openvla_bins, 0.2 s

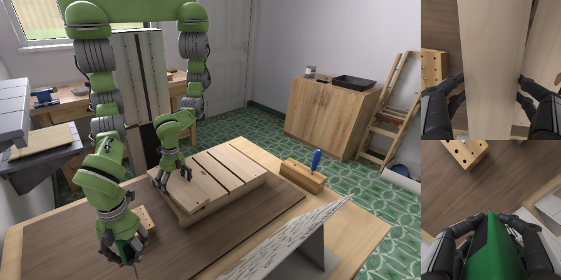R -208 288 551, 4 87 50, 100 0 -7, 18, tips 21 -16 144, 18 19 146, -18 16 145, -18 -17 145. L -139 174 852, 2 86 51, 73 -36 58, 84, tips 18 51 146, 18 -49 146, -18 -49 147, -18 51 146. Base. Camera 700, -1 -86 -52

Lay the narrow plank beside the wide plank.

128 128 128 128 128 128 6 128 128 128 128 128 128 128 128 128 128 128 128 115 135 135 129 143 139 141 128 128 128 128 128 128 128 128 128 128 128 128 128 128 128
